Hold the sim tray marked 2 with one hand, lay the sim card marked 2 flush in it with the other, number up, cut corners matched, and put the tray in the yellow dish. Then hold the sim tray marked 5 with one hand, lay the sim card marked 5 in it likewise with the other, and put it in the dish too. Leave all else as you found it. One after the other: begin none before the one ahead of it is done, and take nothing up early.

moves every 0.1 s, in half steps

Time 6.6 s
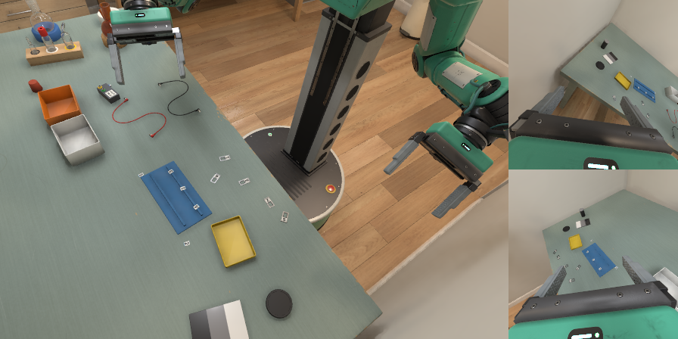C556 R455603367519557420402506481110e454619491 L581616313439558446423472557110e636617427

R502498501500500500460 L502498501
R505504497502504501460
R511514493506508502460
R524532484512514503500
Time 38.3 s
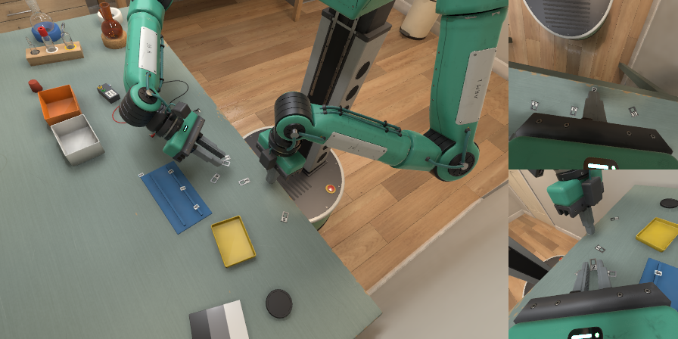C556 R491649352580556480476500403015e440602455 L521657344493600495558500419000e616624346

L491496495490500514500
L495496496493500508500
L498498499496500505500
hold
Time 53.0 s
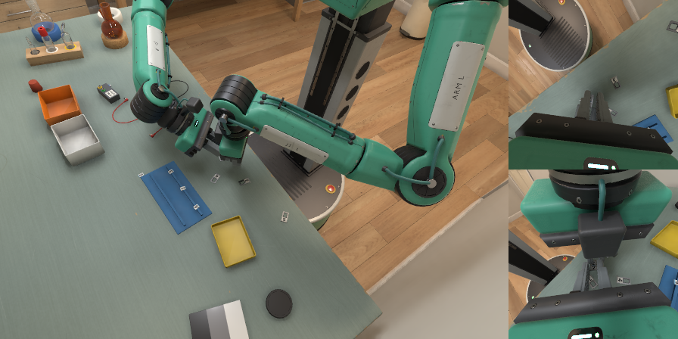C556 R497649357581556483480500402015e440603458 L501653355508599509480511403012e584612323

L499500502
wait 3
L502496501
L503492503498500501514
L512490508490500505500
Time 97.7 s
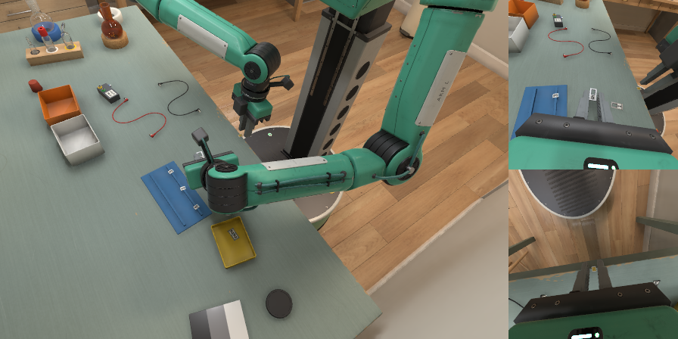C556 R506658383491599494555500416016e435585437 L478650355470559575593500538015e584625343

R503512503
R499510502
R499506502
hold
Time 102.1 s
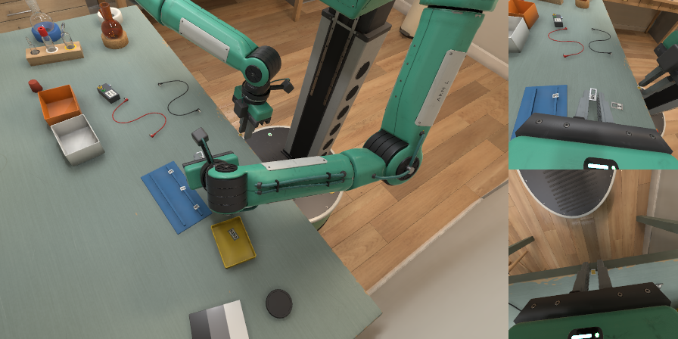C556 R505660383488599492555500416016e436586437 L478650355470559575593500538015e584625343

R501500502484500525500
R499502502477500535500e528514475
R501502502473498542500
R501502502470500545500e545506449
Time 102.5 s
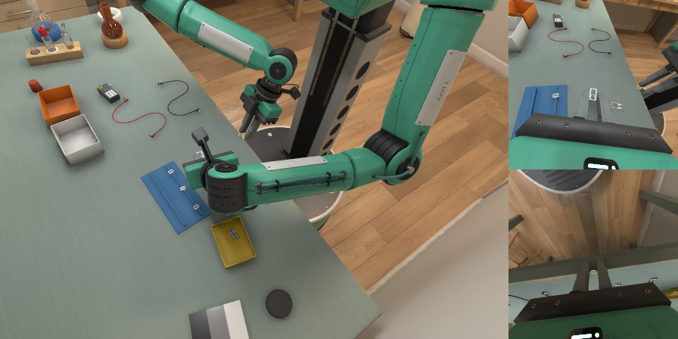C556 R505661384464590477555501416016e441589432 L478650355470559575593500538015e584625343

R500500500470500543500e551486427
R499500498473500540500e553474420
R500498500481500530500e545478438
R499498502488500519500e532488462
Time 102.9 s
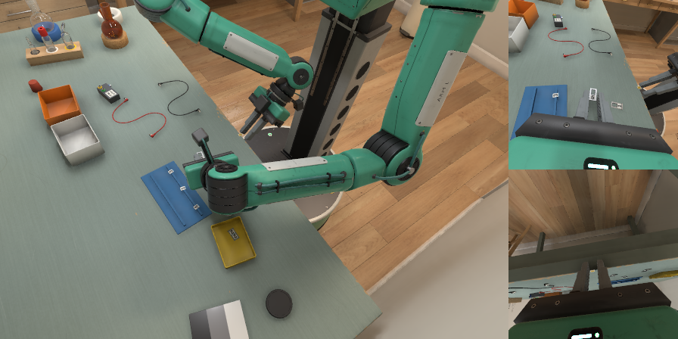C556 R505661383443573462555500416016e452585417 L479650355470559575593500538015e584625343

R499498504493500508500
hold
hold
hold
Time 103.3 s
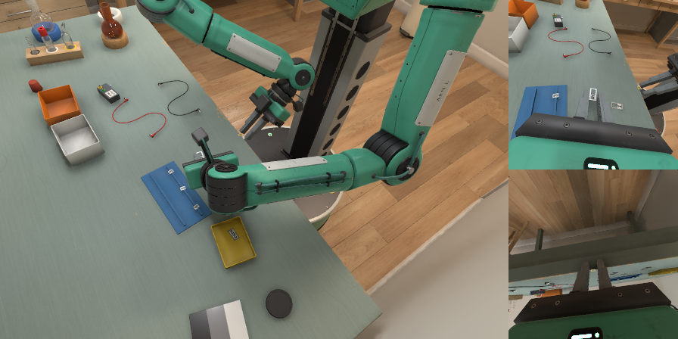C556 R505661383441571461555500416016e454585415 L478650355470559575593500538015e584625343

hold
hold
hold
hold
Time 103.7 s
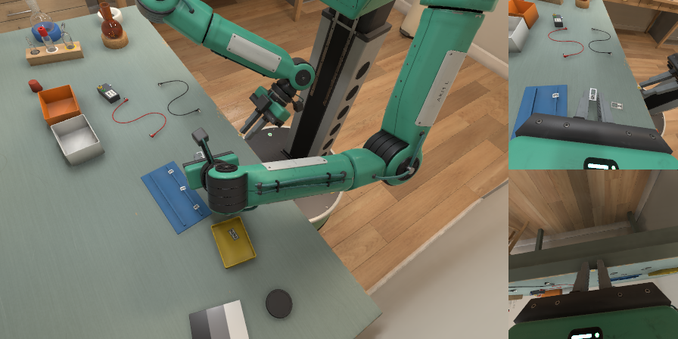C556 R505661383441571461555500416016e454585415 L478650355470559575593500538015e584625343

hold
R499500502e501488490
R498500501500500500497e502482486
R496498499
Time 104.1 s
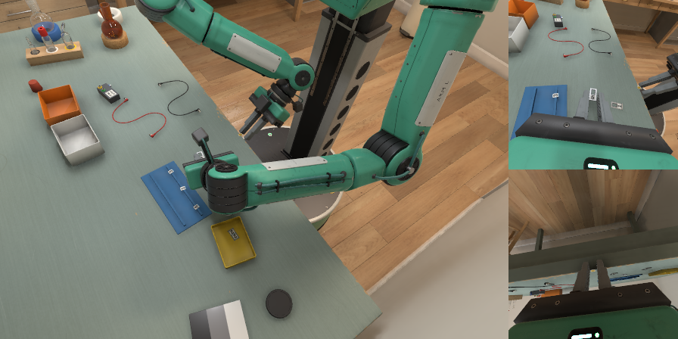C556 R505661383441571461555500416013e454583413 L478650355470559575593500538015e584625343

hold
R498498501
R496498501
hold
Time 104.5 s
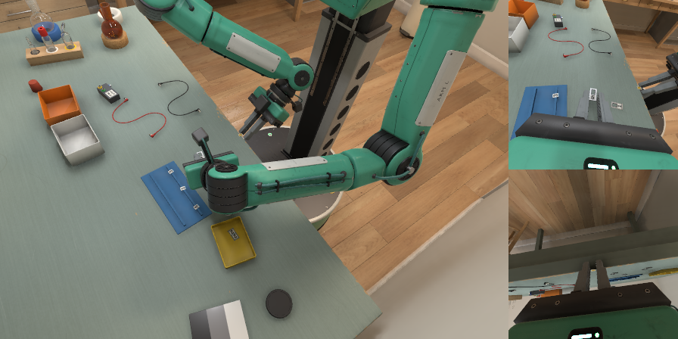C556 R504661383441571461555500416013e454582413 L479650355470559575593500538015e584625343

R499498502
hold
hold
hold
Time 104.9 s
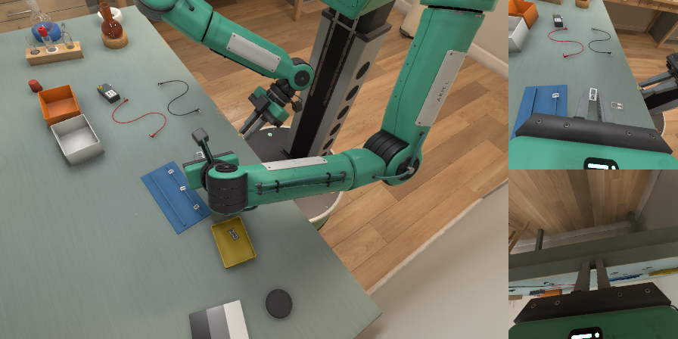C556 R504661383441571461555500416013e454582413 L478650355470559575593500538015e584625343

hold
hold
hold
hold
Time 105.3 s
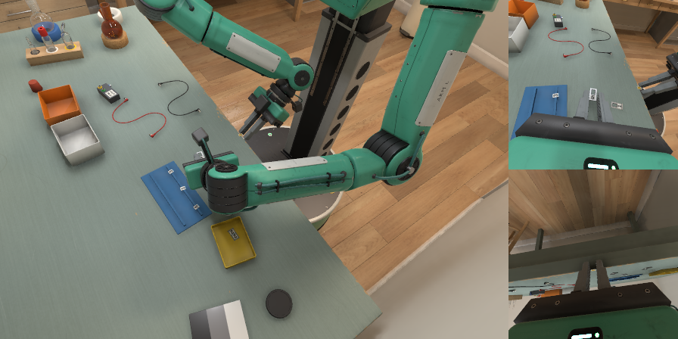C556 R504661383441571461555500416013e454582413 L478650355470559575593500538015e584625343

hold
hold
R499498502500500500496
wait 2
R501500502
hold
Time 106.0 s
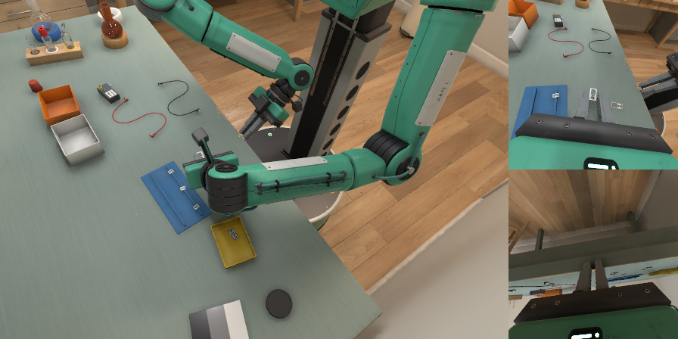C556 R504661383441571462555500416009e454582413 L478650355470559575593500538015e584625343

hold
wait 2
R499496502
R498492501
R494486498
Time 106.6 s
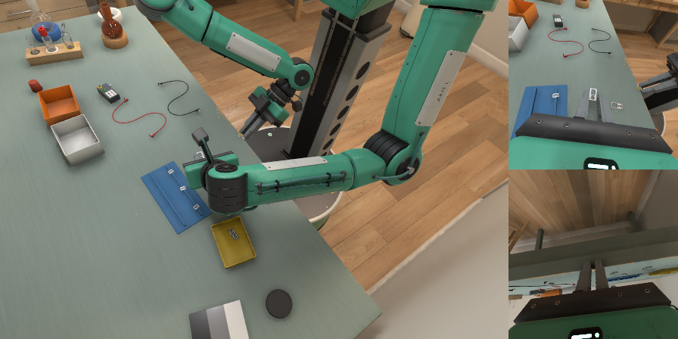C556 R504661383441571461555500416009e454582413 L478650355470559575593500538015e584625343

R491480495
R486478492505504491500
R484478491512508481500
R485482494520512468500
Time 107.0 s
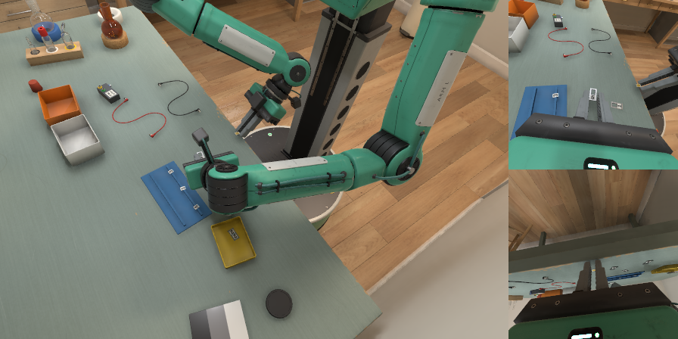C556 R501656381445576466552500415009e449578415 L479650355470559575593500538015e584625343

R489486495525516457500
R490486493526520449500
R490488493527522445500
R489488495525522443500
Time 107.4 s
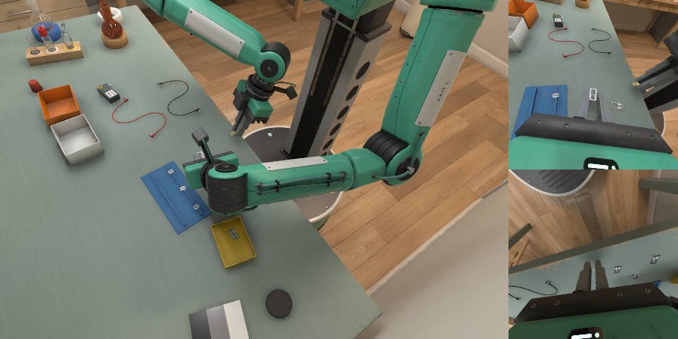C556 R499654379472595488540500408009e436573426 L478650355470559575593500538015e584625343

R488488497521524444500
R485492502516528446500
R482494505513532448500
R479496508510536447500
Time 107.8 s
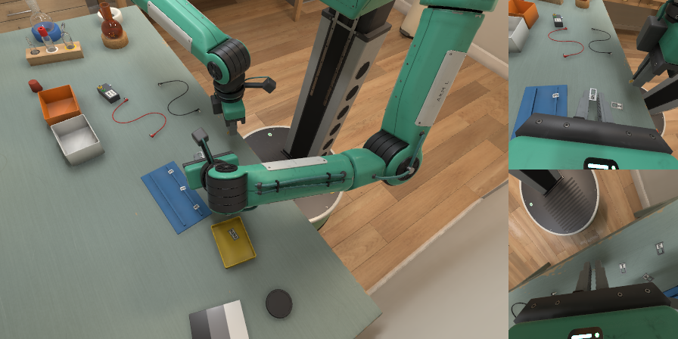C556 R496652379512599503521500402009e427575442 L478650355470559575593500538015e584625343

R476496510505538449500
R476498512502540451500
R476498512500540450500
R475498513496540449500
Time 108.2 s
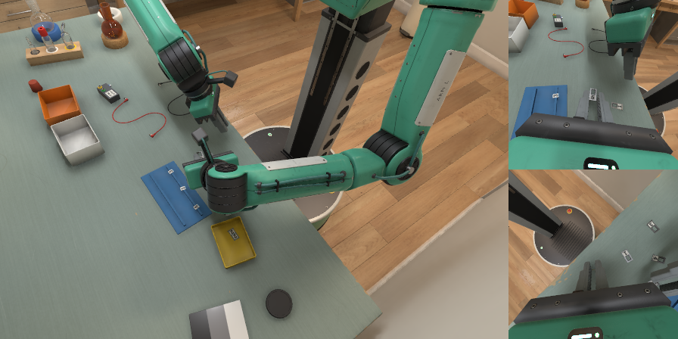C556 R491651380548588496492500400009e423581463 L478650355470559575593500538015e584625343

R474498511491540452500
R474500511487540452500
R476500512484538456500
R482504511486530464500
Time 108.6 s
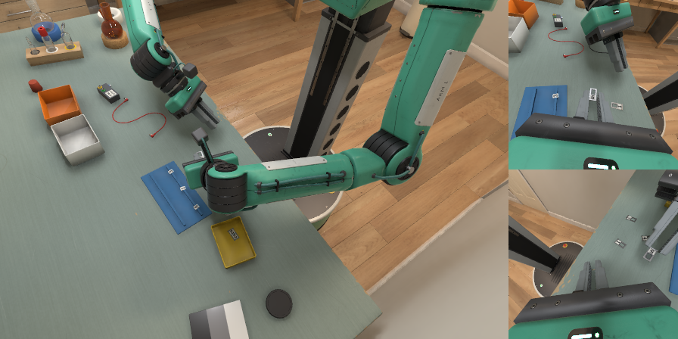C556 R485651382571565472464500407009e425589485 L478650355470559575593500538015e584625343

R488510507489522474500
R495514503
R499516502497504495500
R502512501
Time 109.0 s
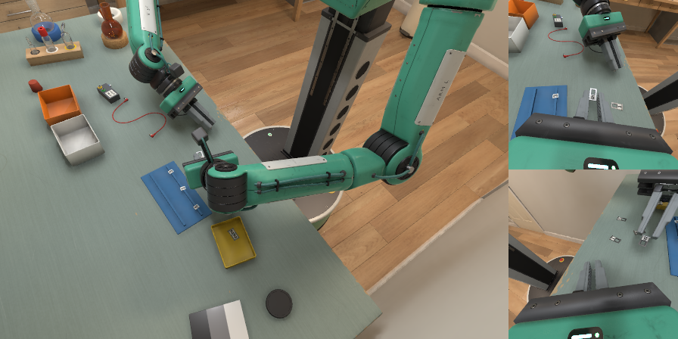C556 R483654383575555462454500411009e429594492 L478650355470559575593500538015e584625343

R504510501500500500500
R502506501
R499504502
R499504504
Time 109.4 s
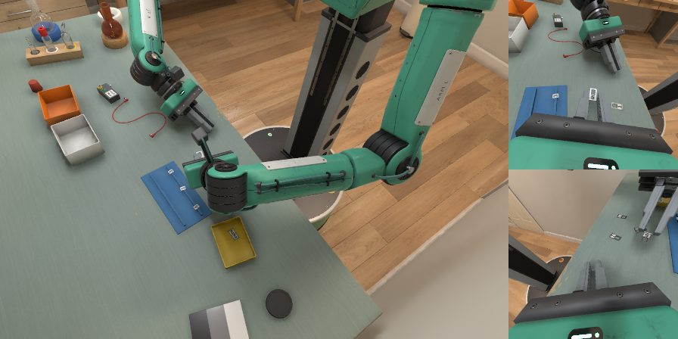C556 R482656383575554462454500411009e429595492 L478650355470559575593500538015e584625343

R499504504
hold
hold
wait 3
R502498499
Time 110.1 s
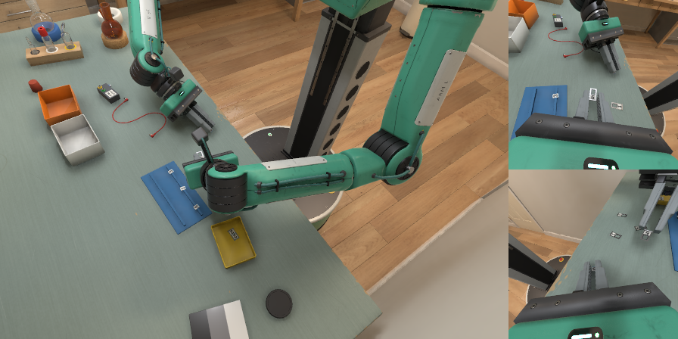C556 R482656384575554462454500411009e429595492 L478650355470559575593500538015e584625343

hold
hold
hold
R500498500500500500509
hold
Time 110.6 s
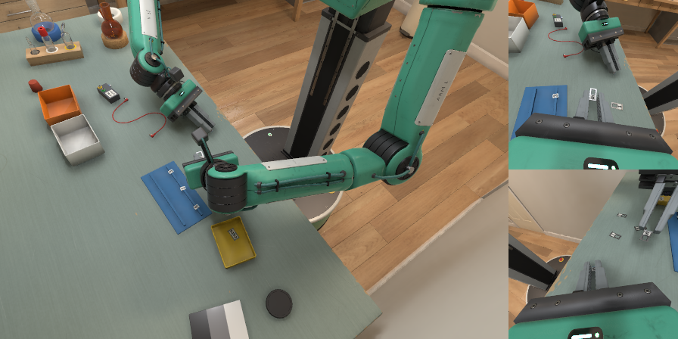C556 R482656384575554462454500411010e429595492 L478650355470559575593500538015e584625343

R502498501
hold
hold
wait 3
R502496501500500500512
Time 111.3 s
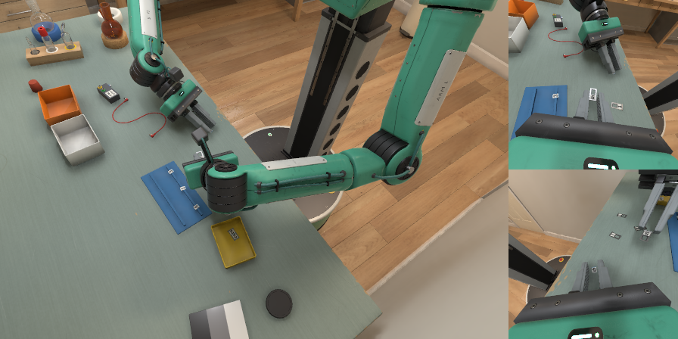C556 R482656384575554462454500411018e429595492 L478650355470559575593500538015e584625343

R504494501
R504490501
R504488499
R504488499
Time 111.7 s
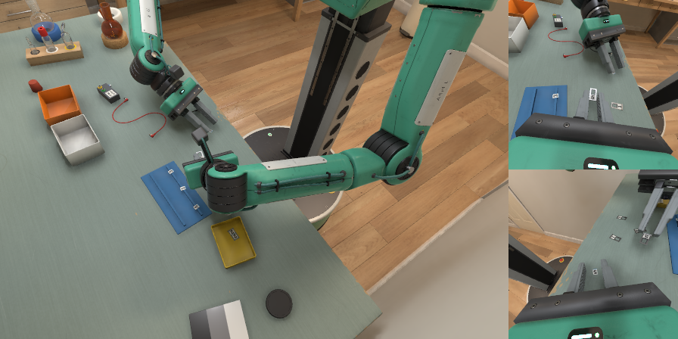C556 R483654383575554462454500411030e429595492 L478650355470559575593500538015e584625343

R504492499
hold
hold
R502498501
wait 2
R502492501499498502500
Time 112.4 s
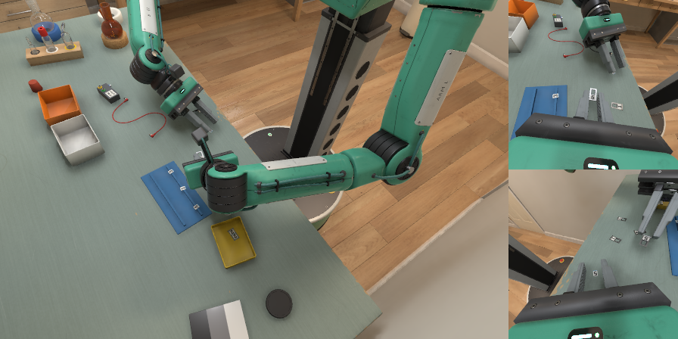C556 R483654383575554462454500411030e429594492 L478650355470559575593500538015e584625343

R502486501501496502496
R502484501504486507500
R502486501506474516500
R502490499507462525500
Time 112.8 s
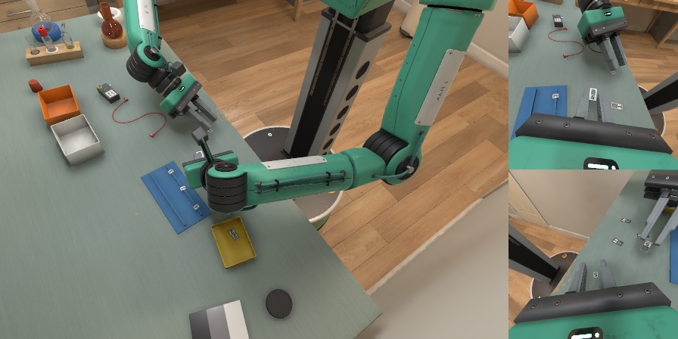C556 R483651383575560471464499407026e426591487 L478650355470559575593500538015e584625343

R502498501508452529500
R502500501507448533500
R502500501504446535500
R501498502500446535500
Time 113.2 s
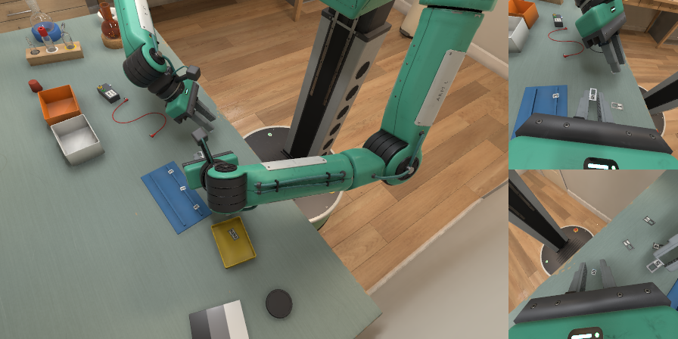C556 R483651383564577500500500400026e423585470 L478650355470559575593500538015e584625343

R499500502496446534500
R499500504492448533500
R499500504490448533500
R499500504486448531500
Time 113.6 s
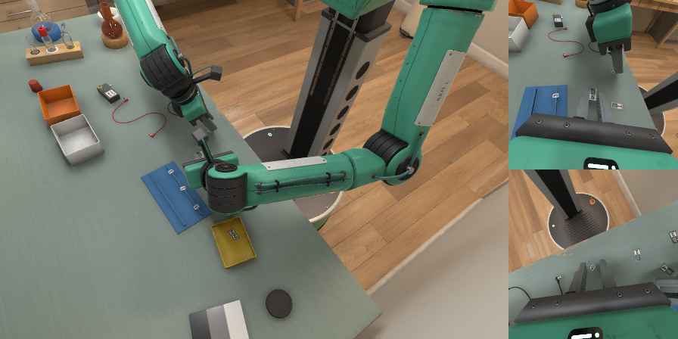C556 R483652384540590516538500407026e423579457 L478650355470559575593500538015e584625343

R499500502483446530500
R497502503481446528500
R497500503480448525500
R496502501477450522500
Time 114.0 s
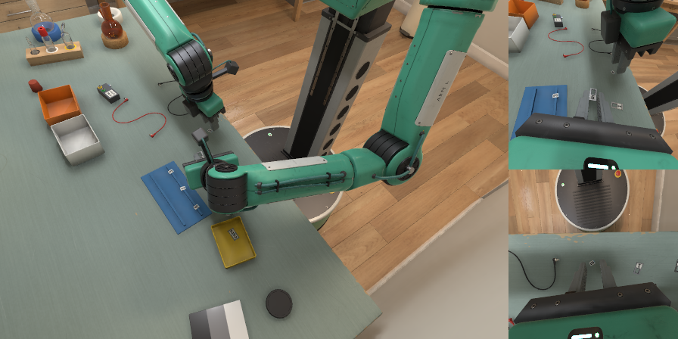C556 R482652384514598513571500429026e423574450 L478650355470559575593500538015e584625343

R498504501475452520500
R496510501481462515500
R498514501487474509500
R498516499493488504500
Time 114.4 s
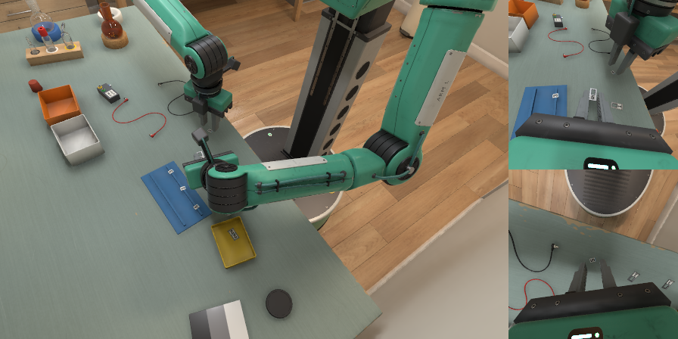C556 R481654384500600501588500452026e422572449 L478650355470559575593500538015e584625343

R500512500
R500506500500500500500
hold
hold
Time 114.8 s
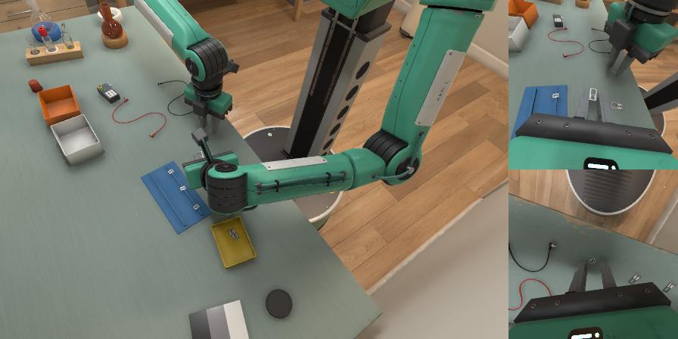C556 R481656383500600500589500453026e423572449 L478650355470559575593500538015e584625343

R501498502
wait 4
R501500502500500500474
R501504502
R501508502500502500500
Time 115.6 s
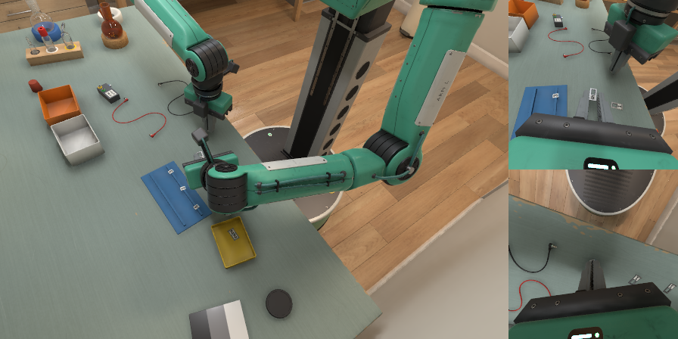C556 R481657384500600500588500453000e423573449 L478650355470559575593500538015e584625343

R501508502
R501506502
R501504502
R499504502
